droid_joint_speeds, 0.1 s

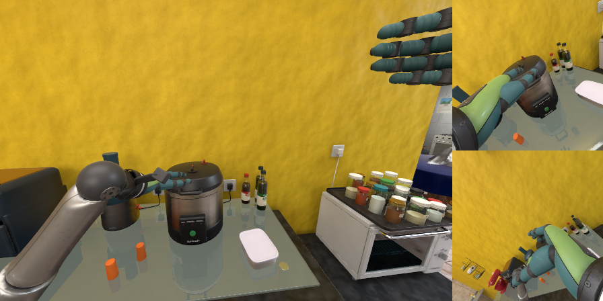R joints 92 34 -4 120 85 -87 118, 320 -124 1581, 0 100 -1, 100 1 8, 96, tips 15 -12 123, 21 106 124, 4 106 125, -13 107 122, -28 104 102. L joints 56 49 -17 125 49 -98 50, 530 264 1239, 36 -18 -92, -93 -14 -34, 41, tips 69 -88 87, 33 -139 102, 5 -149 106, -22 -138 106, -48 -118 88. Camera 142 19 1503, 95 19 -24, 20 -98 0

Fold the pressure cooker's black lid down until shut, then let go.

[0.00, 0.00, 0.00, 0.00, 0.00, 0.00, 0.00, 0.00, 0.000, 0.000, 0.000, 0.000, 0.000, 0.000, 0.000, 0.000, 0.000, 0.000, 0.000, 0.000, 0.000, 0.000, 0.000, 0.02, 0.48, 0.30, 0.07, 0.78, 0.06, 0.18, 0.57, 0.000, 0.000, 0.000, 0.000, 0.000, 0.000, 0.000, 0.000, 0.000, 0.000, 0.000, 0.000, 0.000, 0.000, 0.000]
